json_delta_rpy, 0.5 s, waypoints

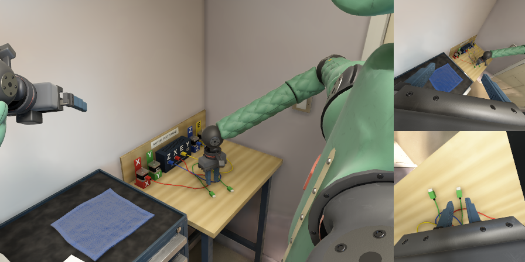R 523 -587 81, 0 0 -100, 57 82 0, 29. L 697 -34 609, 23 -79 -57, -93 -35 11, 110. Base. Camera 174 443 887, 33 -82 -47, -93 -37 -1

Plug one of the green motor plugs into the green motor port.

{"right": {"position": {"x": 1.1, "y": -0.5, "z": -68.2}, "rotation": {"roll": -0.2, "pitch": 0.1, "yaw": -4.2}}, "left": {"position": {"x": 0.0, "y": 0.0, "z": -0.1}, "rotation": {"roll": -0.1, "pitch": 0.0, "yaw": 0.0}}}
